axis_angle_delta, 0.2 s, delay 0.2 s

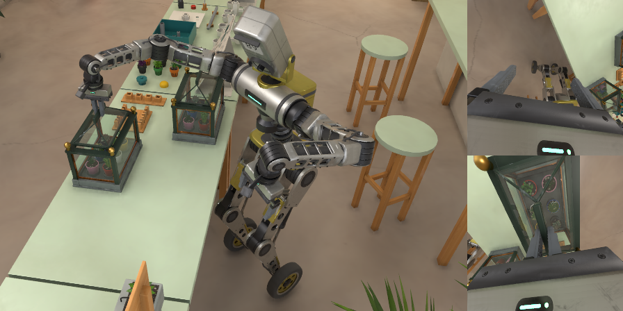R 547 -406 275, 0 -1 -100, 71 -71 1, 12. L 420 374 382, 0 -26 -97, 0 -97 26, 110. Base. Camera 1031 1019 1315, -48 -58 -66, -79 61 4

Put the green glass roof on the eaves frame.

right position: -0.1 0.0 -1.0; gripper: 0.0
left position: 0.0 0.0 0.0
base: 0.0 0.0 0.0
